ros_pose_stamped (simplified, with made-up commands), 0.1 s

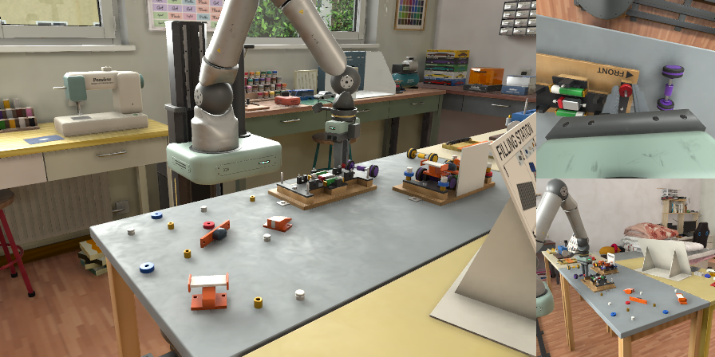R 389 201 51, 0 0 -100, -27 96 0, 23. Camera 1189 -623 373, -77 56 -31, 58 81 0
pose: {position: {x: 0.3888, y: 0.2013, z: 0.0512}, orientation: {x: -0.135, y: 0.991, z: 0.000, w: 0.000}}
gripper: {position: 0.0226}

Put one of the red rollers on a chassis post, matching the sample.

pose: {position: {x: 0.3889, y: 0.2013, z: 0.0452}, orientation: {x: -0.135, y: 0.991, z: 0.001, w: 0.000}}
gripper: {position: 0.0005}
